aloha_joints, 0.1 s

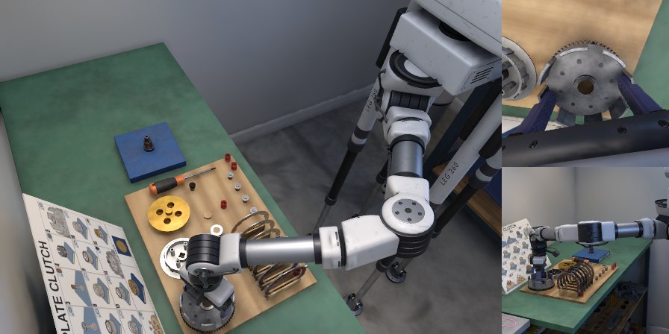R joints -52 94 103 83 84 78 127, 812 118 52, 0 0 -100, -39 92 0, 92. Torso joints 672. Base. Camera 932 410 933, -35 -52 -78, -87 49 7
[-0.906, 1.641, 1.799, 1.444, 1.472, 1.354, 2.220, 0.84, 0.672, 0.000, 0.000, 0.000]

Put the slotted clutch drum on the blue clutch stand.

[-0.905, 1.640, 1.800, 1.443, 1.473, 1.353, 2.220, 1.00, 0.672, 0.000, 0.000, 0.000]
